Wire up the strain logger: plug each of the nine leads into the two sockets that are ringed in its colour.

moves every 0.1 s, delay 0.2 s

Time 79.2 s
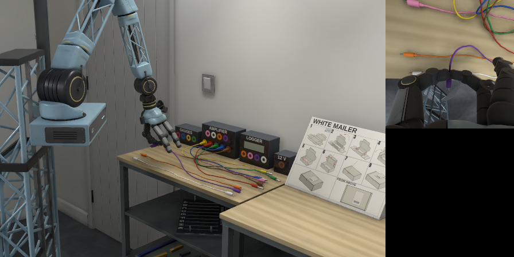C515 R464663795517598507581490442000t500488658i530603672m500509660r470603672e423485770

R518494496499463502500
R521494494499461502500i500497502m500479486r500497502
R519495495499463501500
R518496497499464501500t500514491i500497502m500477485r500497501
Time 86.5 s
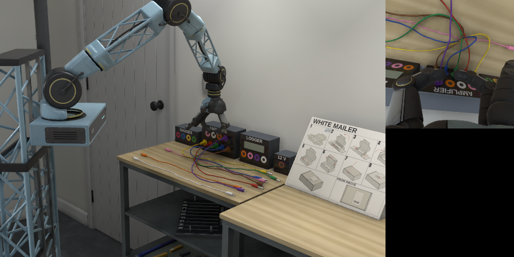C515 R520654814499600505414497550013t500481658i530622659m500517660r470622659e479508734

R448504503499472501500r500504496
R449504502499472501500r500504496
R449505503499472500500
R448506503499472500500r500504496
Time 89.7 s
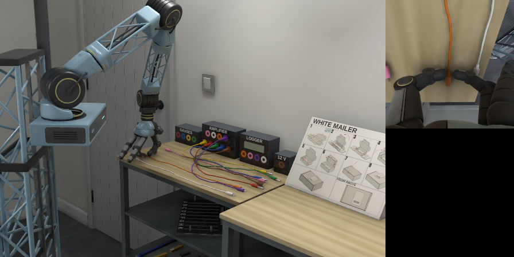C515 R448684817498600497429496430009t500482658i530623659m500515660r470625657e471516763

R500499500498500498500t500504500m500495500
R500500501498500498500t500504500m500495500
R499500501498500499500t500499500m500499500
Rt500503498i500501499m500494497r500497502
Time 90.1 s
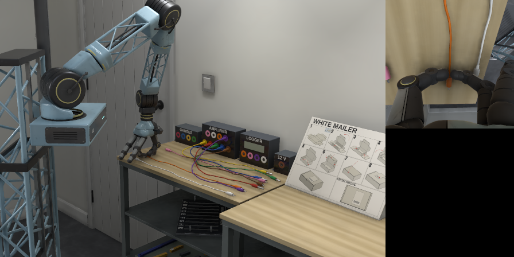C515 R448684817500600494429496430000t500487658i530622659m500510661r470625657e469516765

Ri500500499r500495504
Ri500499500r500495505
hold
Ri500502498r500496503
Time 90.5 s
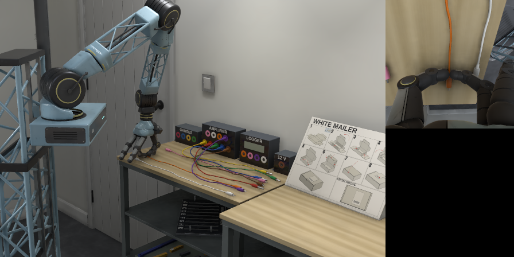C515 R448684817500600493429495430000t500487658i530618663m500509660r470621660e469517765

R500500500495500497500r500499501
R500500501487500493500
R498494501487500492500r500499501
R499485501493500495500i500504497m500495497r500500499
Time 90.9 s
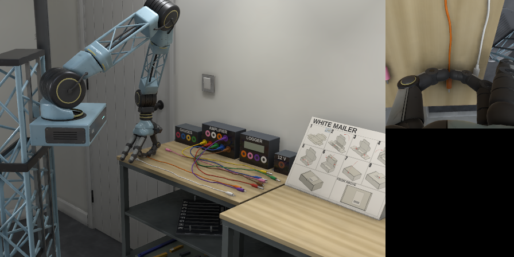C515 R448684817504599485428493431000t500487658i530616665m500509660r470619662e467518770

R502475497498502498500
R504469493500505500500t500504498i500503497m500493497r500499501
R510469488502512500500i500501499m500493496r500496503
R518474480503521499500t500505497i500499500m500492495r500494505
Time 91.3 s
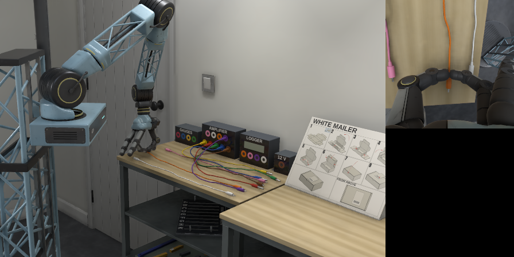C515 R449675816508598479426492434000t500487658i530618663m500509660r470619662e463512768

R526478475504528498500t500506497i500496503m500491495r500497502
R530481475504530498500i500495504r500497502
R534483479504531497500t500507496i500493505m500490494
R537484482504531497500i500495503m500489493r500496502
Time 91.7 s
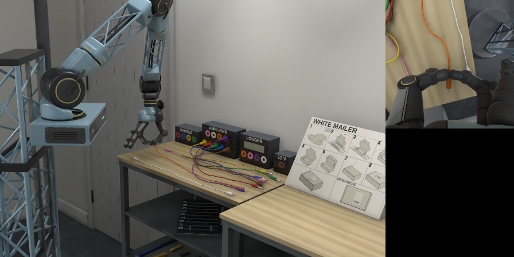C515 R458665807503599483407497464000t500488658i530615665m500508660r470614666e463501754

R540485486504531496500
R543487490503531496500t500508495i500497502m500487492r500496502
R545490495502530495500
R546491500501530495500t500509495i500497502m500486491r500497502
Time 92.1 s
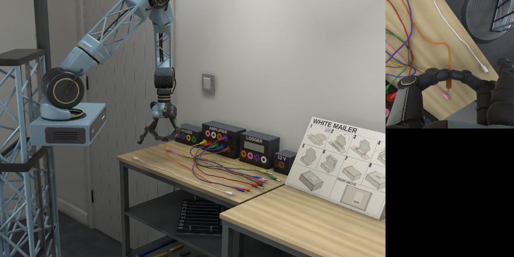C515 R475659800502599488401503510000t500488658i530610668m500509660r470609668e462495744

R547493504501530495500i500497502m500485491
R548494509501529494500t500510494i500497502m500484490r500497502
R549496515500525495500
R550497521500519496500t500511493i500497502m500483489r500497502
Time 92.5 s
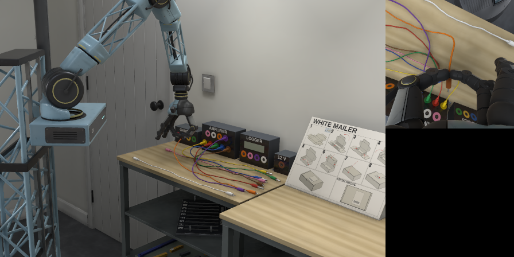C515 R495655802504599488415509552000t500488658i530607670m500509660r470606670e464496744

R548499524500512497500
R542502524t500512493i500498501m500481488r500497502
R531507521500501499500
R520514517t500513492i500498501m500480487r500497502
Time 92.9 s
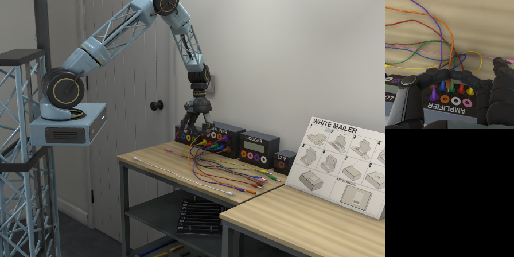C515 R515655811504599487428512568000t500488658i530604672m500509660r470603672e470505749

R512517512i500497501m500479486r500497502
R508517508t500514491m500478485r500497502
R505512505i500496502r500497501
R503506502i500497502m500477484
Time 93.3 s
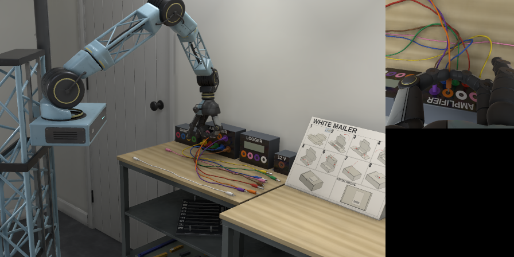C515 R522661817504599487428512568000t500488658i530600674m500509660r470600674e475514754

Rt500515490i500496502m500476483
Rr500498501
hold
hold
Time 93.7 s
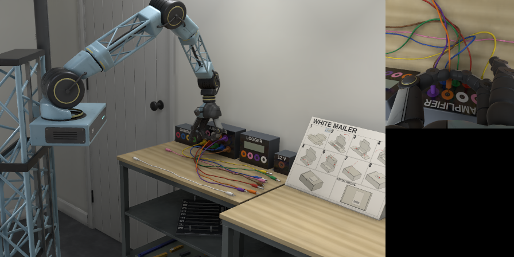C515 R522663817505599487428512568000t500489658i530596676m500509660r470597675e475515754

R502500501499501501500i500499500r500498501
R504500502498502502500
R505501504
R505500505
R505499505
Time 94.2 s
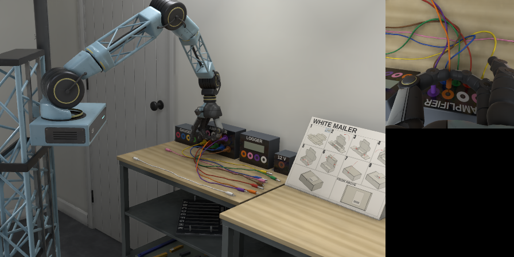C515 R524663818503599485429512569000t500489658i530595676m500509660r470595676e476517755

R505498505
R503499503
R502499502
hold
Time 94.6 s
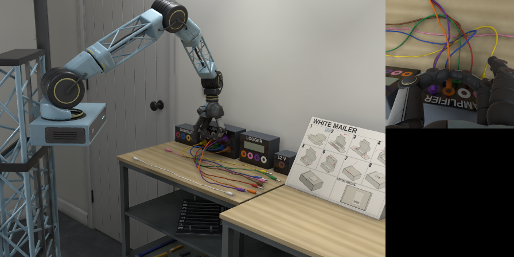C515 R525663820503599485429512569000t500489658i530595676m500509661r470595676e477519756

hold
R502498503503499499500t500513492i500499501m500479486r500499500
R503497504505498498500t500511493m500482488
R503497504506498497500t500510494m500484490
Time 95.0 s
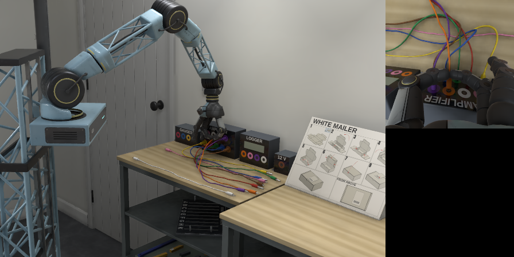C515 R525663820503599485428512569000t500489658i530595676m500509661r470595676e477519755

R502498504507498497500t500509495m500485491
R503496505507497497500t500508495m500486492
R504495505506497498500m500487492
R507496509504498499500
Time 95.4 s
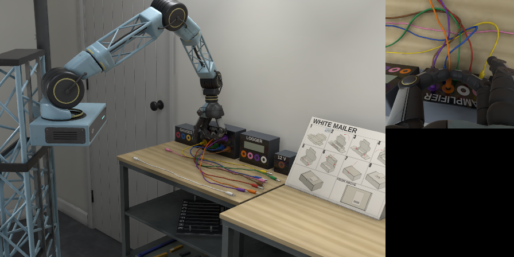C515 R526663821507600494427509568000t500488659i530594677m500509661r470594676e477515752

R511496512m500487492
R513495514
R512495514t500508495m500488493
R514495515
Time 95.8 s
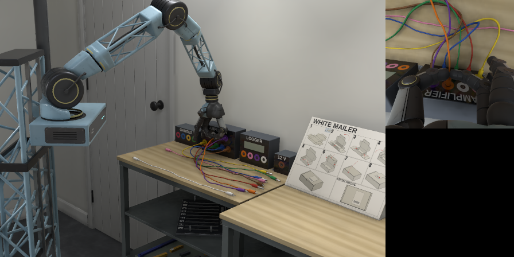C515 R527662822507600497426507566000t500488659i530594677m500509661r470594676e478516751

hold
R510497511
R505498506502500498500
R501499502
